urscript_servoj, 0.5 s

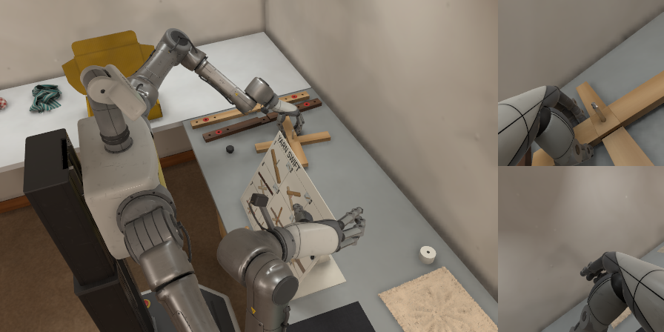R joints 12 62 55 129 -95 91 -93, 422 -368 456, 53 73 -43, 81 -59 0, 104, tips 9 -10 133, 25 112 135, 7 113 135, -11 113 131. L joints 67 76 -101 102 36 -20 74, 669 375 26, 3 -11 -99, -98 18 -5, 34, tips 14 -24 134, 25 -74 136, 7 -74 135, -11 -74 132. Torso joints 690. Base. Camera 122 -864 1125, 20 70 -69, 94 -33 -6
servoj([0.2089, 1.0850, 0.9592, 2.2601, -1.6643, 1.5904, -1.6265]) # right
rq_move(0) # right
set_thumb([0.009, -0.010, 0.133]) # right
set_index([0.025, 0.112, 0.135]) # right
set_middle([0.007, 0.113, 0.135]) # right
set_ring([-0.011, 0.113, 0.131]) # right
servoj([1.1692, 1.3331, -1.7591, 1.7802, 0.6314, -0.3464, 1.2950]) # left
rq_move(172) # left
set_thumb([0.014, -0.024, 0.134]) # left
set_index([0.025, -0.074, 0.136]) # left
set_middle([0.007, -0.074, 0.135]) # left
set_ring([-0.011, -0.074, 0.132]) # left
set_torso([0.690])
set_base([0.000, 0.000, 0.0000])

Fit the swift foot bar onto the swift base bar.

servoj([0.2091, 1.0855, 0.9603, 2.2604, -1.6633, 1.5910, -1.6260]) # right
servoj([1.1577, 1.3413, -1.7498, 1.7921, 0.6170, -0.3512, 1.3025]) # left
rq_move(209) # left
set_thumb([0.013, -0.067, 0.116]) # left
set_index([0.023, -0.049, 0.127]) # left
set_middle([0.006, -0.063, 0.131]) # left
set_ring([-0.011, -0.067, 0.130]) # left
set_base([0.000, 0.000, -0.0002])
